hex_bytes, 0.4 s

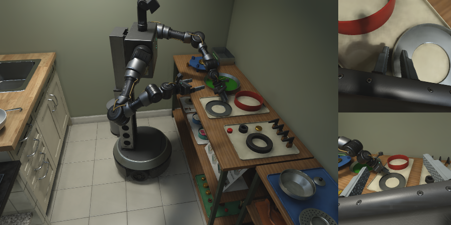R 180 734 1220, 85 7 52, 52 -14 -84, 110. L 450 1021 1476, 49 77 -41, -65 1 -76, 24. Base. Camera 1061, 2 62 79, 100 -2 0

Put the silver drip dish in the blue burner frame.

8008008008008008000007CA7FB86D800800800C82800800800
